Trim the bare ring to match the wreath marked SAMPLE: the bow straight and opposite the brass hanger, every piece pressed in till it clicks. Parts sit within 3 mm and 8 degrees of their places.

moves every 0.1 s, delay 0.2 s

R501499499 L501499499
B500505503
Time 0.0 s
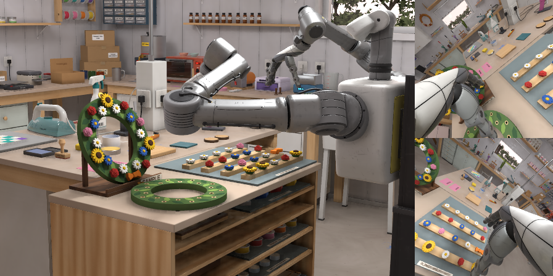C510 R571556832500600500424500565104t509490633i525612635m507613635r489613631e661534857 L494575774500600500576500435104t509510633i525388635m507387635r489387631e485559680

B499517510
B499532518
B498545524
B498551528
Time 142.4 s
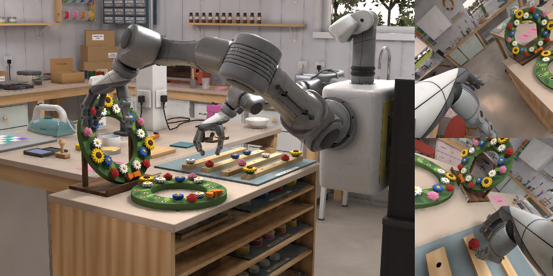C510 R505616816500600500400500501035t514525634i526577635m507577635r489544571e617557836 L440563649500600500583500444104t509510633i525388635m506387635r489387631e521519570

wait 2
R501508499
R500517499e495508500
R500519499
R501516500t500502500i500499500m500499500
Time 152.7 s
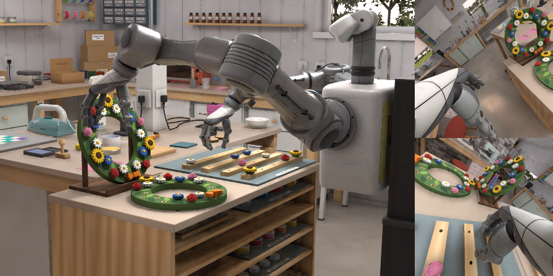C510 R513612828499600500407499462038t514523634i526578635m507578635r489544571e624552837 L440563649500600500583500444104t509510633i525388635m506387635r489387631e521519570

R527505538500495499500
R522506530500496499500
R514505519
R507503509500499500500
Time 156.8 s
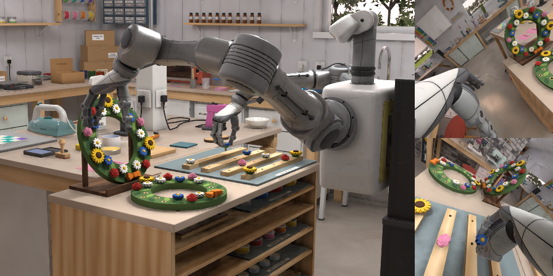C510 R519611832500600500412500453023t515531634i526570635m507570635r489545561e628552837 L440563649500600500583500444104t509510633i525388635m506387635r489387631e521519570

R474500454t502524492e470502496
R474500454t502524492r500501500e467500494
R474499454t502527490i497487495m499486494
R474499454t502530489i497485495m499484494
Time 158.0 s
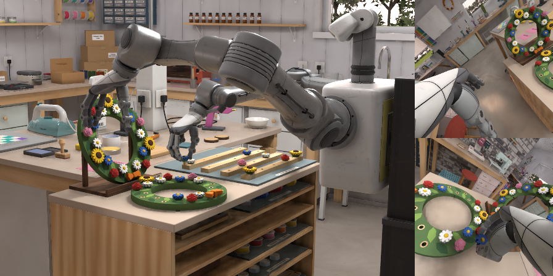C510 R482611772501600500412501453022t515532634i526570635m506570635r489547560e584555825 L440563649500600500583500445104t509510633i525388635m506387635r489387631e521518570

R475499455t502532487i497485495e463504470
R474499455t502533487e465504469
R474500455t502533487e466504466
R474501456t502532487e467504463
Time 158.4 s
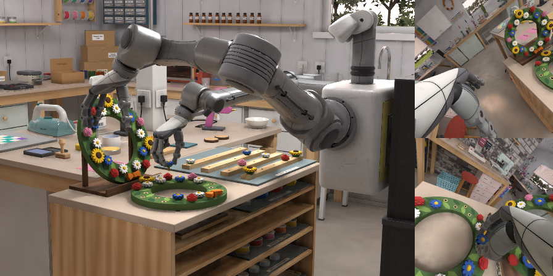C510 R470611752501600500412501453022t515532634i526569635m505570635r489547560e568556814 L440563649500600500583500444104t509510633i525388635m506387635r489387631e521519570

R477505460t502532487e471506464
R480507465t502532487
R487508476t501532487
R494507487t501532487
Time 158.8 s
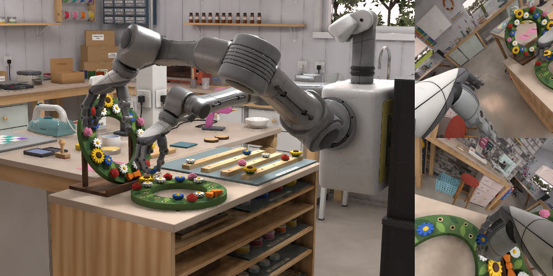C510 R458613734501600500412501453022t515532634i526570635m505570635r489547560e554557798 L440563649500600500583500444104t509510633i525388635m506387635r489387631e521519570

R499503496t501529489i497486495m501484494
Rt499523492i498489496m501488495
Rt499523492
Rt499523493i498489497
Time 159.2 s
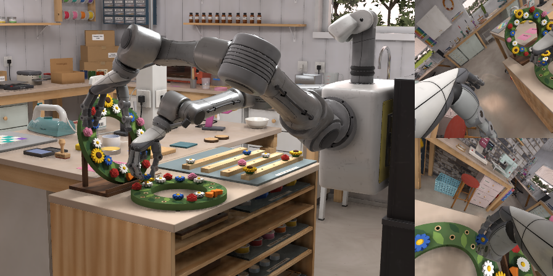C510 R455615728501600500412501453022t515531634i526570635m506570635r489547560e550560792 L440563649500600500583500444104t509510633i525388635m506387635r489387631e521519570

Rt499523492
Rt499523492
Rt499523492
R502499501t499523492
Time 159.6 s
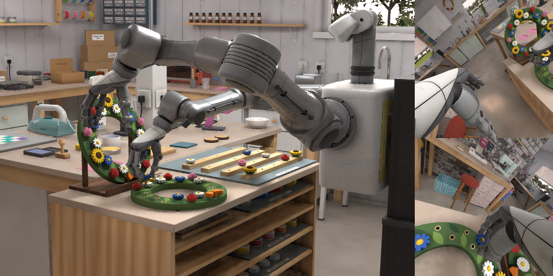C510 R455615728500600500412500453023t515531634i526570635m507570635r489547560e550560792 L440563649500600500583500444104t509510633i525388635m506387635r489387631e521519570

Rt499523492
Rt499523492
Rt499523492
Rt499523492
Rt499523492
Rt499523492
Rt499523492
Rt499523492
Rt499523492
Rt499523492
Rt498523492
R502503501t498523492
R502509501t498523492
R501513500t498523492
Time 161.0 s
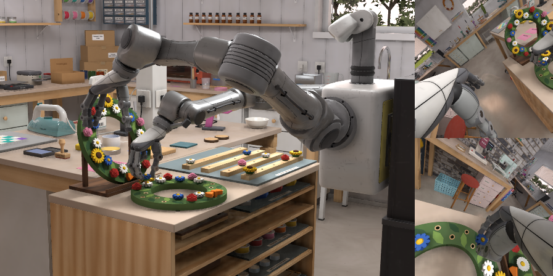C510 R455615729500600500412500453023t515531634i526570635m507570635r489547560e550560792 L440563649500600500583500444104t509510633i525388635m506387635r489387631e521519570

R501513500t498523492
R502512500t498523492
R502511501t498523492
R502510501t498523492
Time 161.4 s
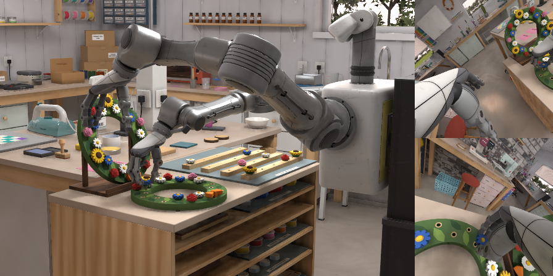C510 R455620729500600500412500453023t515531634i526570635m507570635r489547560e550563792 L440563649500600500583500444104t509510633i525388635m506387635r489387631e521519570

R502512500t498524492i497488496m500487495
R502512500t498523492m500488495
R502511501t498525492m500487495
R502512501t499528490i498487496m500486495
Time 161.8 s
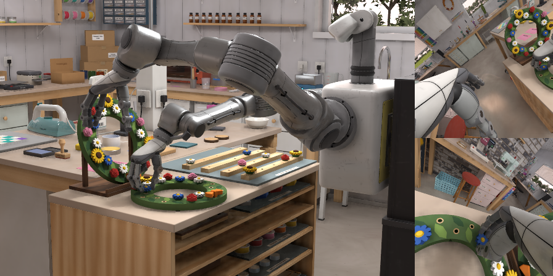C510 R455626729500600500412500453023t515531634i526570635m507570635r489547560e550567791 L440563649500600500583500444104t509510633i525388635m506387635r489387631e521519570

R502512501t503532488i498486496m499484494
Rt504534486i497485495m499483493
R502511501t504534486
Rt504533486
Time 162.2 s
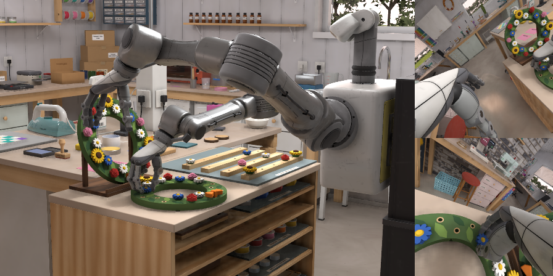C510 R455626729499600500412499453022t515531634i526569635m507570635r489547560e550568791 L441563649500600500583500444104t509510633i525388635m506387635r489387631e521519570

R502508501t502518495i499492498m500491497
R502503501t500500501i501500500m500500501e498497498
R502500501t500499500m500501500
R502499501i500501500
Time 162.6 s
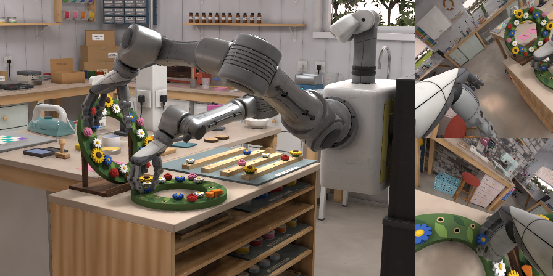C510 R455626729499600500412499453022t515531633i526570635m506570634r489547560e550568791 L440563649500600500583500444104t509510633i525388635m506387635r489387631e521520570

R502495501t500500499m500500499
R502492501i499501500m500501500
R502486500t500497500i499503500m500503500
R502480500m500503500
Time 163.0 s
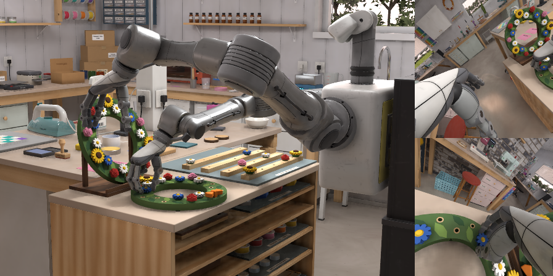C510 R455626729500600500412500453026t515529634i527571635m506572635r489547560e550566792 L440563649500600500583500444104t509510633i525388635m506387635r489387631e521519570

R505477503i500502500m500503500r500499502
R509479509500501500500t500498500r500498505
R517482519500503500500i500501500m501501500r500499506
R526486530500504500500i500501500r500499506
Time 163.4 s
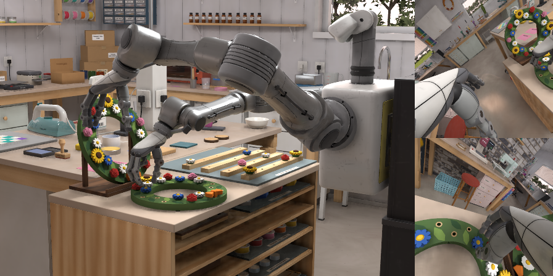C510 R456619729500600500412500453032t515526634i526575635m506575635r489547561e550562793 L440563649500600500583500444104t509510633i525388635m506387635r489387631e521519570

R532491537500504500500t500499501r500499505e527493535
R536496541500505499500r500498504e531496536
R536499542500505499500i500501500e534498535
R536500542500505499500e536499533
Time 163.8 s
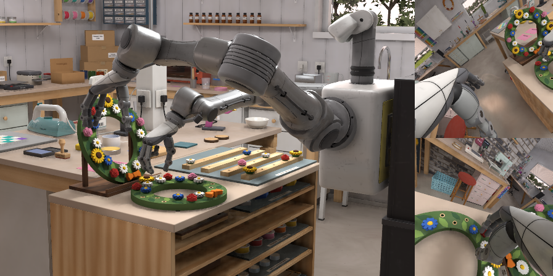C510 R464613738499600500410500457035t514525633i526576635m507576635r489545568e560558805 L440563649500600500583500444104t509510633i525388635m506387635r489387631e521519570

R537500541500505499500e539498532
R537500541500505499500e540498529
R536500542500505499500e540497524
R536500542500505499500e543497524
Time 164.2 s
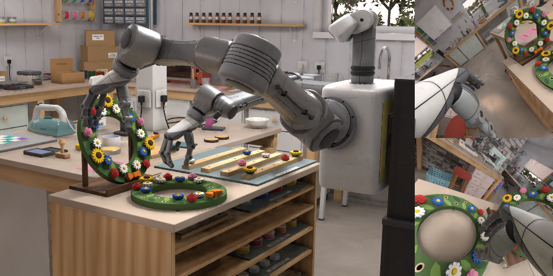C510 R481612759499600500406499465036t514524634i526577635m507576635r489543571e577557820 L440563649500600500583500444104t509510633i525388635m506387635r489387631e521519569

R537501542500505499500e545495521
R537500542500505499500
R536500542500505499500
R536499541499505499500
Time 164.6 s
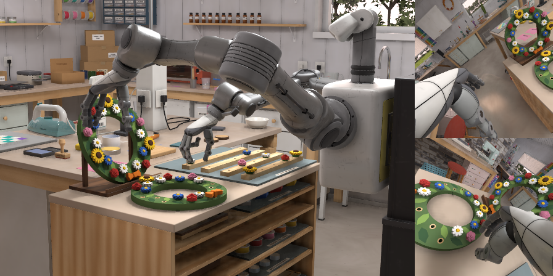C510 R497612777499600501404499473036t514524634i526577635m507576635r489543571e597556831 L440563649500600500583500444104t509510633i525388635m506387635r489387631e521519570

R537500542500505499500
R536500542500505499500
R536500542500505500500e544486503
R536500542500505500500e544487501
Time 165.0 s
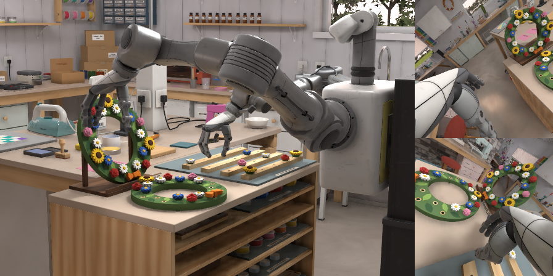C510 R512612795500600500402500480036t514524634i526577635m507576635r489543571e618553836 L440563649500600500583500444104t509510633i525388635m506387635r489387631e521520570

R534502539500504499500e539490499
R531505536500504499500e532491497
R524506528500504500500e524495497
R516505517
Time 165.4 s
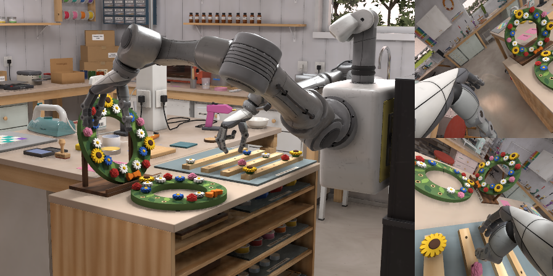C510 R528613812500600500401500487036t514524634i526577635m507576635r489543571e638548837 L440563649500600500583500444104t509510633i525388635m506387635r489387631e521519570

R509504508500501499500
R503502503
hold
R501499499
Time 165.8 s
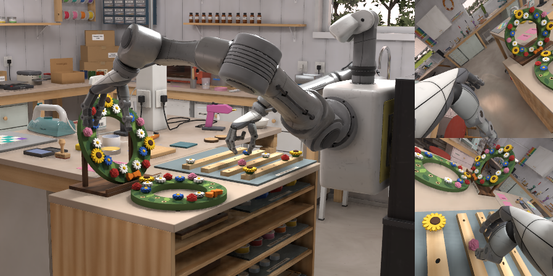C510 R535615821500600500400500491036t514524634i526577635m507576635r489543571e646547836 L440563649500600500583500444104t509510633i525388635m506387635r489387631e521519570

hold
hold
R501499500
hold
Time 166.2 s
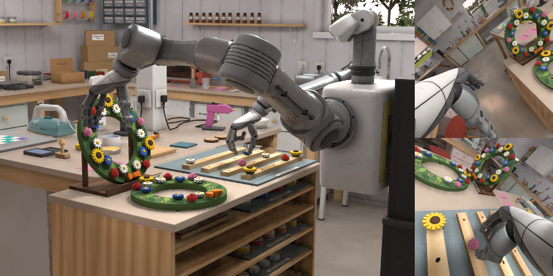C510 R535615821500600500400500491036t514524634i526577635m507576635r489543571e646547836 L440563649500600500583500444104t509510633i525388635m506387635r489387631e521519570

hold
hold
hold
hold
R500500499
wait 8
R501508498
R501517497
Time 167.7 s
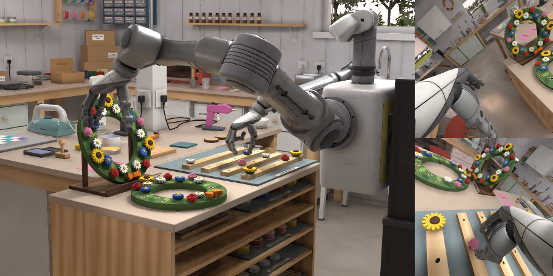C510 R535616821500600500400500491036t514524634i526577635m507576635r489543571e646547836 L440563649500600500583500444104t509510633i525388635m506387635r489387631e521519570

R501519498
R501517500t500503500m500499501
R501512500t501506500i500496501m500496501
R501507500m500495500
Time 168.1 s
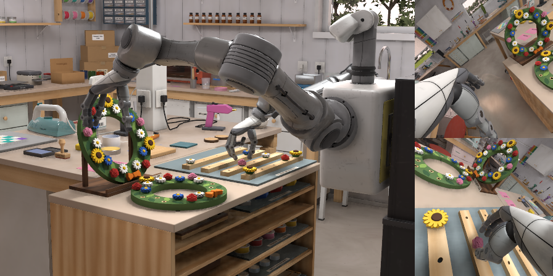C510 R535621820500600500400500491036t514524634i526577635m507576635r489543571e645550836 L440563649500600500583500444104t509510633i525388635m506387635r489387631e521519570

Rt501505500i500495500m500494500
Rt501504500i500494500m500494500
R501499499t500499500i500493500m500499500
Rt501506498i499496499m500497498
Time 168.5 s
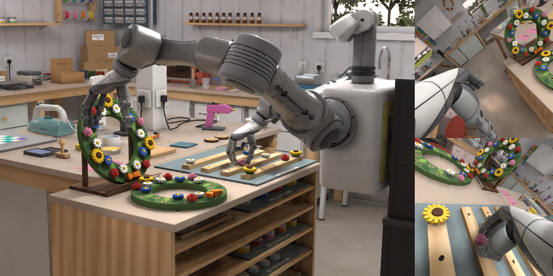C510 R535625820500600500400500491025t515530634i526573636m507571636r489543571e644552836 L440563649500600500583500444104t509510633i525388635m506387635r489387631e521519570

Rt502521494i498492497m499491496r500501498
R501499500t503528491i498490496m499488495r500500497
R501494500t503525491i498489496r500500497
R501488500t502525492i498487496r500500497
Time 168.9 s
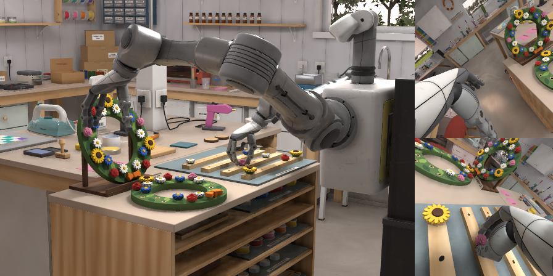C510 R535625820500600500400500491023t515530634i526570636m507569635r489543571e644552836 L440563649500600500583500444104t509510633i525388635m506387635r489387631e521519570

R501481499t502524492r500500497
R500476498t502524492r500500497
R496476494t502524492r500501497
R491480486t502524492r500501497
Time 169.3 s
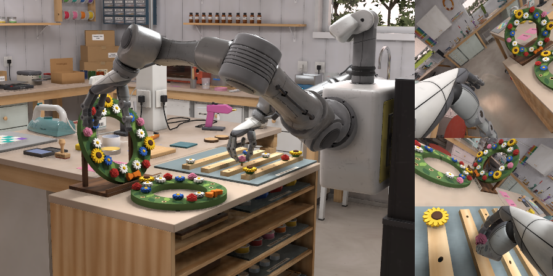C510 R535621820500600500400500491021t516532634i526570635m506569635r489543566e645550836 L440563649500600500583500444104t509510633i525388635m506387635r489387631e521519570

R482485475t502524492r500501497
R474489466t502524492r500501498
R470494460t502524492e458509502
R469497458t502526490i498486495m500487495r500502499e455508500
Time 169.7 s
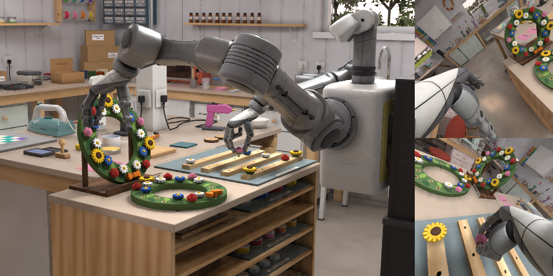C510 R530612814500600500400500491021t516532634i526570636m506569635r489545562e641548836 L440563649500600500583500444104t509510633i525388635m506387635r489387631e521519569

R469499458t502529489i498484495m500486494
R469499457t503532487i498483494m500484493
R469499458t503534486i497482494m499483493
R469499458t503534486
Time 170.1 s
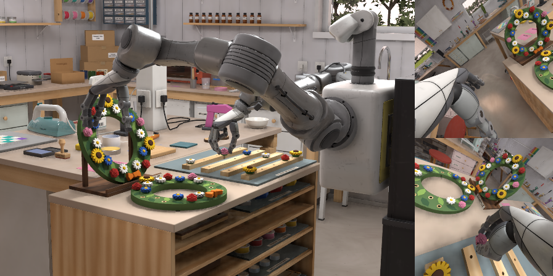C510 R516611797501600500400501491020t516533634i526570635m507569635r489547560e622552837 L440563649500600500583500444104t509510633i525388635m506387635r489387631e521519570

R469499458t503533486
R469499458t503533486e451507482
R470499458t503533486e452506480
R470499458t502533486e453506477
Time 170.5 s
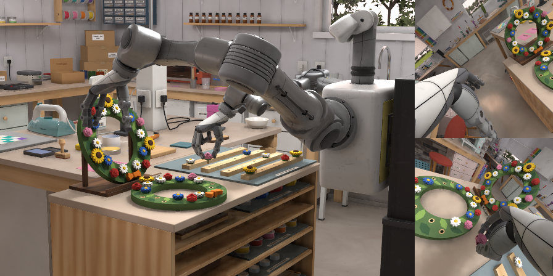C510 R501611778501600500400501491020t516533634i526570635m506569635r489547560e600557832 L440563649500600500583500444104t509510633i525388635m506387635r489387631e521519570

R469499458t502533486e455505473
R469499458t502533486e455505470
R470499459t502533486e459503469
R470499458t502533486
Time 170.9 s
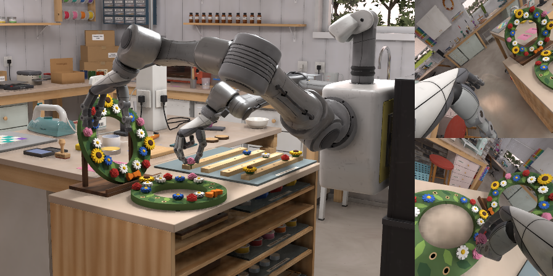C510 R487611760501600500400501491020t516533634i526570635m506569635r489547560e579558822 L440563649500600500583500445104t509510633i525388635m506387635r489387631e521519570

R469499459t502533486
R469498459t502533486
R469500459t502533486
R470501459t502533486e468502456
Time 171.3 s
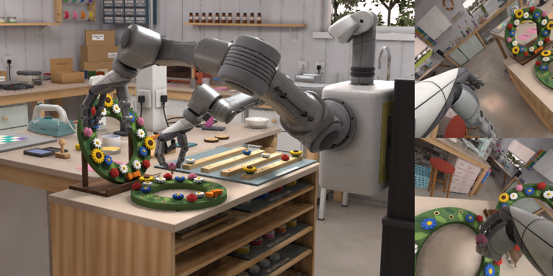C510 R473611741501600500400501491020t516533634i526570635m506569635r489547560e562559807 L440563649500600500583500445104t509510633i525388635m506387635r489387631e521520570

R472504462t501533486e475502459
R476507468500500502500t501533486
R484508479t501533486
R492506489t501533486
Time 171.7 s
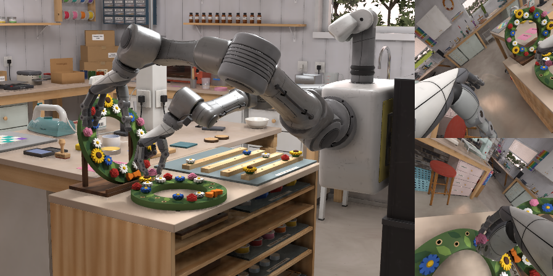C510 R460611726502600500400502491020t516533634i526570635m506569635r489547560e548560789 L440563649500600500583500444104t509510633i525388635m506387635r489387631e521518570

R497502497t501533486
R500500500t501533486
Rt501533486
Rt501533486
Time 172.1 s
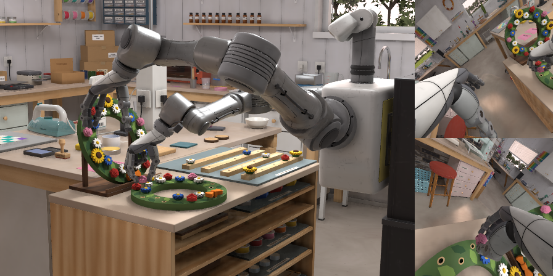C510 R453615717501600500400501491020t516533634i526570635m506569635r489547560e544562782 L440563649500600500583500444104t509510633i525388635m506387635r489387631e521518570

R502499500t501533486
Rt501533486
Rt501533486
Rt500533486
